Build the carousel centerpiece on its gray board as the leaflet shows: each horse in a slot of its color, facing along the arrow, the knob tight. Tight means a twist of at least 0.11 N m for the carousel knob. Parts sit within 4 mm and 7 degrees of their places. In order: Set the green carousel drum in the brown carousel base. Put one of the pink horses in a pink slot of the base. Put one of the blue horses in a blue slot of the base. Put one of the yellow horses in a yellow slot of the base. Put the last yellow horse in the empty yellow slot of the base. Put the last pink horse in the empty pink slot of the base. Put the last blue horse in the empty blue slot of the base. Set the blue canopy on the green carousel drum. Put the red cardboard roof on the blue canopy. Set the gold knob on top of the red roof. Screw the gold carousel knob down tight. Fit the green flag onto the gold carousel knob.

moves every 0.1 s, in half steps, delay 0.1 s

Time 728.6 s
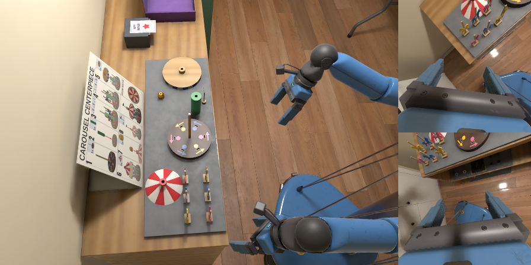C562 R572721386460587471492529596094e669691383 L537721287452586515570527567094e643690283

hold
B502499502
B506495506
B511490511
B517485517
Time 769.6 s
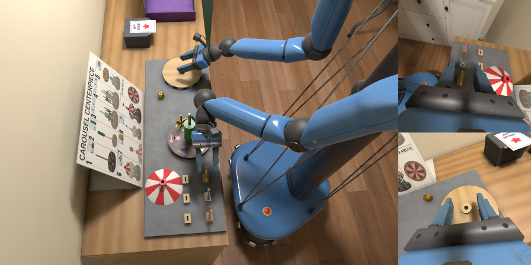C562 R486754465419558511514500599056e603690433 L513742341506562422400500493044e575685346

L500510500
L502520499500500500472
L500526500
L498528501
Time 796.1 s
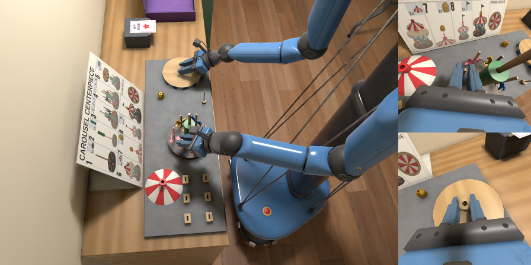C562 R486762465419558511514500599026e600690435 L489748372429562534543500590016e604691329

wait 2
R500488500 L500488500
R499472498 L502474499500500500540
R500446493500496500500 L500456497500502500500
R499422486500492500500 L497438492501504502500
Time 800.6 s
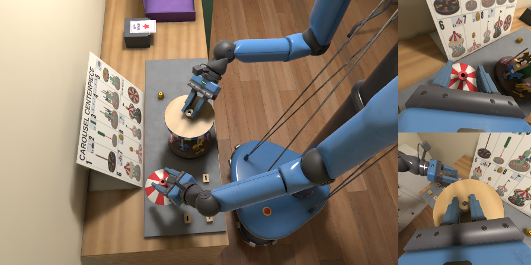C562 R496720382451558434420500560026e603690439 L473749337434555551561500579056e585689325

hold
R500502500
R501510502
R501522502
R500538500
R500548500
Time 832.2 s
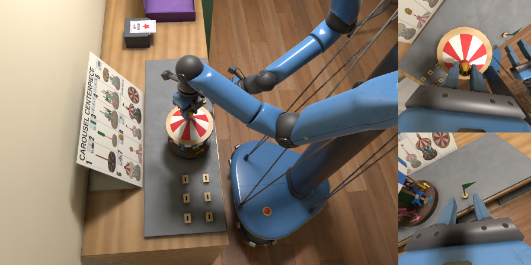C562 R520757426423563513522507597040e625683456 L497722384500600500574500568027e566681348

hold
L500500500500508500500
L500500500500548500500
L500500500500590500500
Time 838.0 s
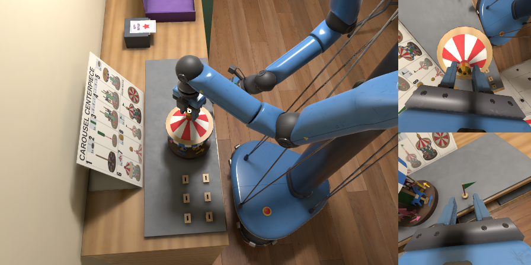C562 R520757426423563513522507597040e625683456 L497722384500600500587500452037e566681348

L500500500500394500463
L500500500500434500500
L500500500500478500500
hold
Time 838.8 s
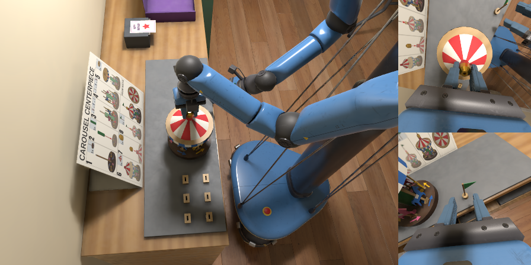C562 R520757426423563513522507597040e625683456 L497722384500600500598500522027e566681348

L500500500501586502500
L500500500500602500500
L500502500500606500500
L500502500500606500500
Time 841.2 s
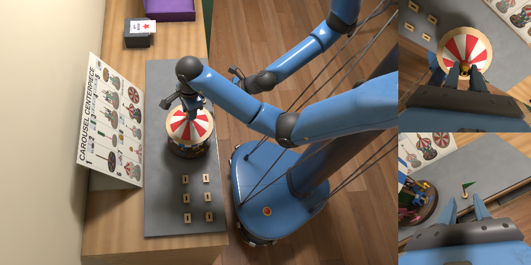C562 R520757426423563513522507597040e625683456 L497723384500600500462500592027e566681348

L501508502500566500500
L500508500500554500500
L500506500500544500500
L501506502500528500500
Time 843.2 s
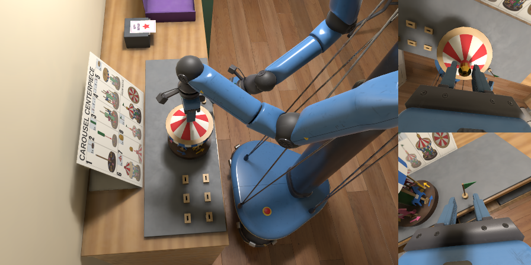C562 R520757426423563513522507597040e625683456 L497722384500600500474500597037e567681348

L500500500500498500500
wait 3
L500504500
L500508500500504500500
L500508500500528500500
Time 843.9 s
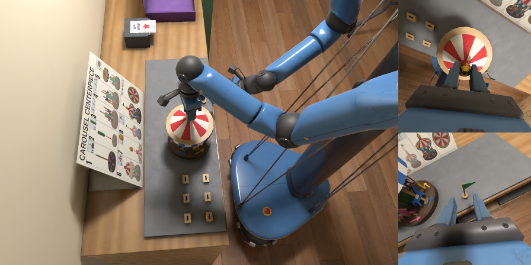C562 R520757426423563513522507597040e625683456 L497723384500600500469500595027e567681348

L500508500500548500500
L500508500500536500500
L500506500502514499500
hold
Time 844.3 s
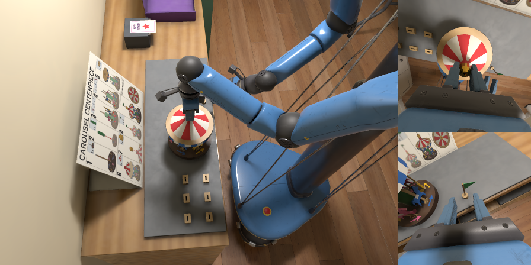C562 R520757426423563513522507597040e625683456 L497723384499600500491500600027e567681348

hold
L500506500500516500500
L500506500500528500500
L503506500500528500500
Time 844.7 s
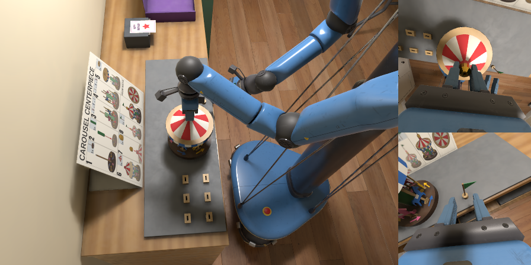C562 R520757426423563513522507597040e625683456 L497723384500600500496500600027e567681348

L503506500500524500500
L502506499499516498500
hold
hold
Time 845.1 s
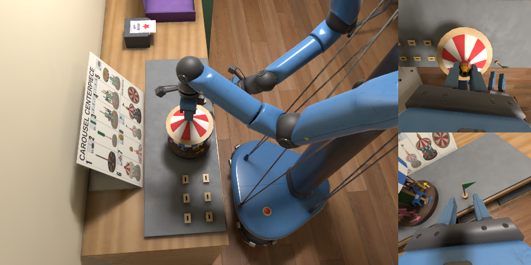C562 R520757426423563513522507597040e625683456 L497723384500600500511500599027e567681348

R488510501499502498500 L500504500500502500515
R480518502497502500478
R474522504496500501500
R472522505496500498500
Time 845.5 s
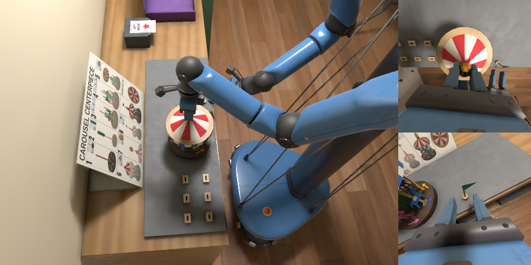C562 R517759427423563513523508597040e624684454 L497723384500600500511500599027e567681348

R476516505496500498500
R485510503
R494506502
R497500500 L503500500
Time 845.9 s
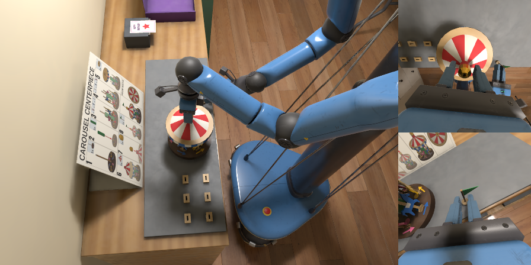C562 R512763428424564511523511597018e621686448 L497724384500600500512500599042e567681348

hold
hold
R500500500500500500482
hold
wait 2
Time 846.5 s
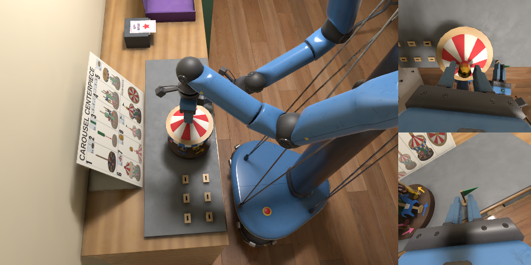C562 R512763428424564511523511597018e621686448 L498724384500600500512500599042e567681348

hold
hold
hold
hold
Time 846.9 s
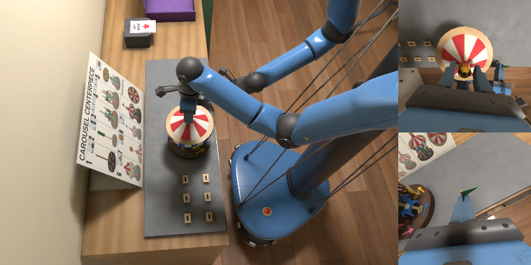C562 R512763428424564511523511597003e621686448 L498724384500600500512500599042e567681348

R500490500 L500488500
R502478499 L500474500502500503503
R499458496 L496456498507500517500
R497440490 L493446493512498533500
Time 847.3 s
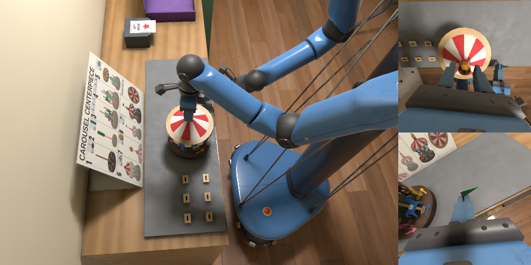C562 R512760428424564511523511597003e622685449 L497720384497600502512499599042e567681348

R494424475 L492448479514492544500
R489414461503500500500 L492458461513486549500
R485414449506500501500 L491486440510482555500
R479418441506498501500 L491516423505480555500
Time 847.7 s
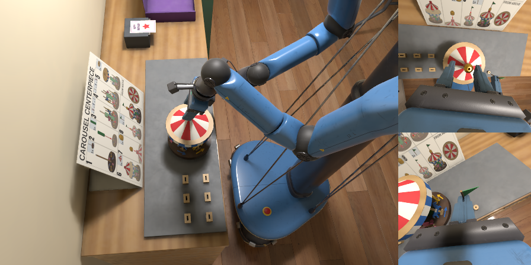C562 R510742421424564512523509597003e623684452 L495709378463592510506492599045e579687341

R478422435506498501500 L495540415499482553500
R478424432506500501500 L497554414493486552500
R477426430507500500500 L498562412491490549500
R477428430507500500500 L502564417490496541500
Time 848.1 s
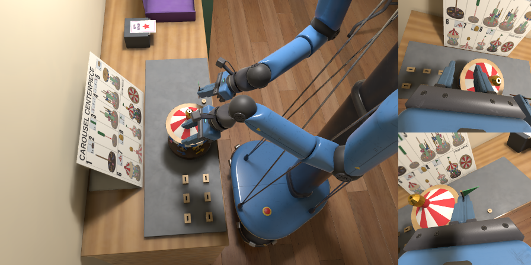C562 R505725407423563514522505597003e612687452 L494719360430571503497493600045e605691328

R477430430506498501500 L505562425489496530500
R476432429504498502500 L506558434492494516500
R476442433503500500500 L504544450495494506500
R481454442 L502528469496494501500
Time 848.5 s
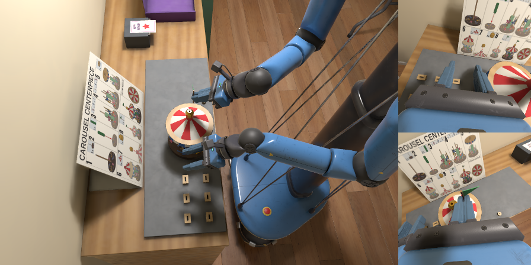C562 R500709391423561516521501598003e598690442 L495731344418557496494499600045e618689324

R487478462 L501514484
R493502480 L501506494
R498512494
R502510499
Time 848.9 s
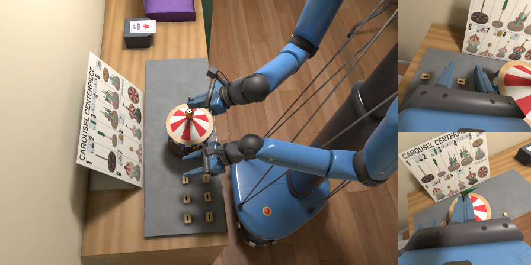C562 R498706384423562517522501598003e591691434 L494734341418557494493500600045e619689325

R501508502
hold
R500502500
hold
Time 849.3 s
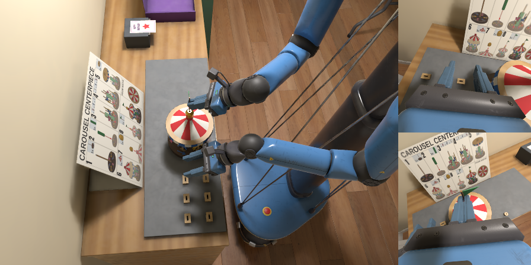C562 R498708384423562516521501598003e592691434 L495734341418557494492500600045e619689325

hold
R500500500
hold
R500500500
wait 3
R502502499500502500500
R503504500
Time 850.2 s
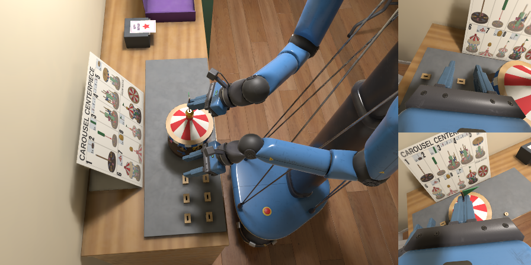C562 R498708384423562516521501598003e592691434 L495734341418557494492500600045e619689325

R500506500501502502500
R500510500
R500514500500500500500
R501514502
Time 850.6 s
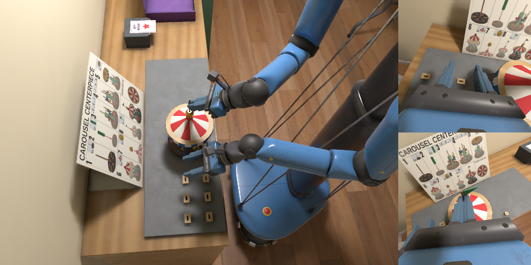C562 R498709384423561518523501597003e592691434 L495734341418557494492500600045e619689325

R501510502
R500504500
hold
hold
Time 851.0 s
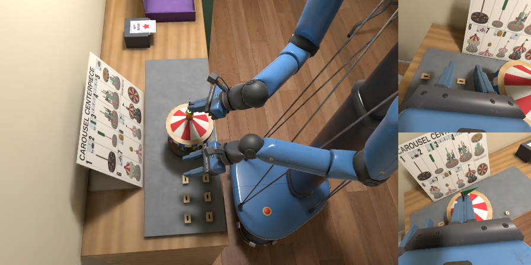C562 R498712384423561518523500597003e592691435 L495734341418557494492500600045e619689325

hold
R500500500
R500500503
R500504503
R501506502
R501506502
hold
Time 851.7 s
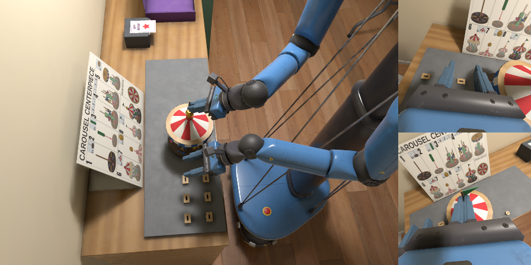C562 R498713384423561517522501597003e592691435 L495734341418557494492500600045e619689325

hold
R500504503500500497513
hold
hold
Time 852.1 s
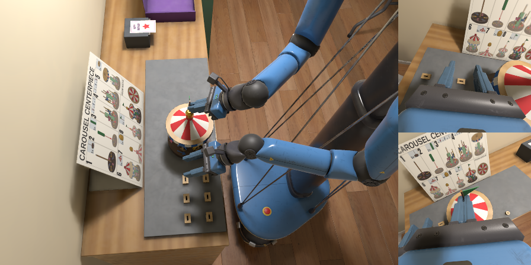C562 R498713384423561517522501597003e592691435 L495734341418557494492500600045e619689325

hold
hold
hold
hold
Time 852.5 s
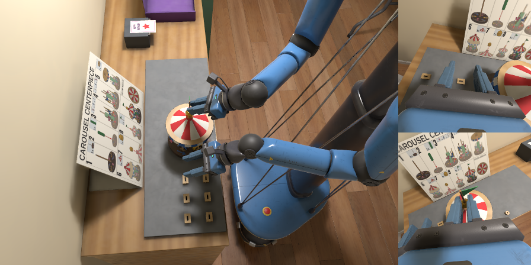C562 R498713384423562517523501597016e592691435 L495734341418557494492500600045e619689325

R500498497
hold
hold
hold
R507494500
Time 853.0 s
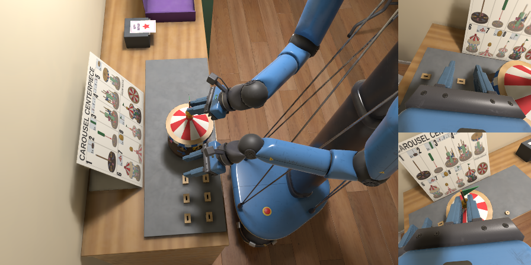C562 R498713384423562517523500597016e592691435 L495734341418557494492500600045e619689325

R516488498
R523482498
R531476505
R538472529
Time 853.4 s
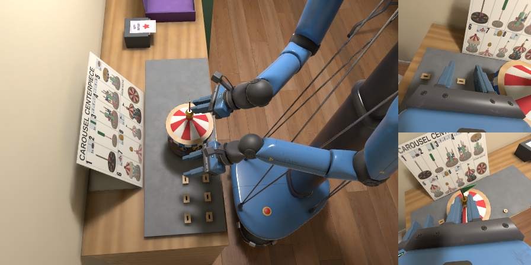C562 R502710384423562517522501597016e593691436 L495734341418557494492500600045e619689325

R541472554
R538476564
R532482558
R520488542
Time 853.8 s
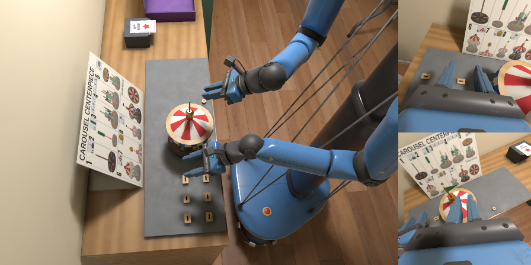C562 R511704395423562517522501597016e600690445 L495734341418557494492500600045e619689325

R510492525
R504496509
R502500503
hold
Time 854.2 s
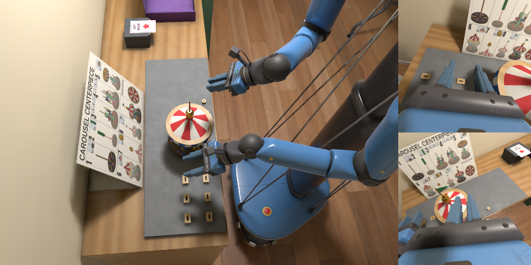C562 R513703400423562517522501597016e604689451 L495734341418557494492500600045e619689325

hold
R500498500
hold
hold
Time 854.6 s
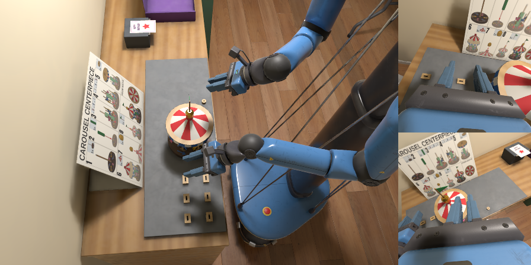C562 R513703400423562517523501597016e604689451 L495734341418557494492500600045e619689325

hold
hold
hold
hold
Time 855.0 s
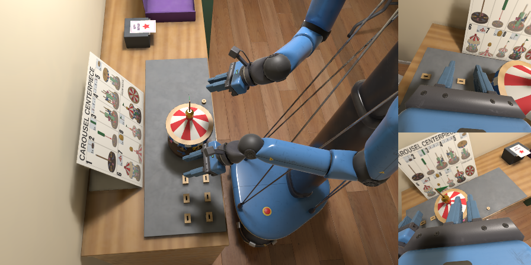C562 R513703400423562517523500597016e604689451 L495734341418557494492500600045e619689325

hold
hold
hold
hold
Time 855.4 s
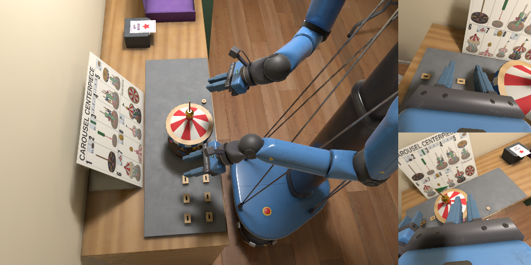C562 R513703400423562517523500597016e604689451 L495734341418557494492500600045e619689325

done
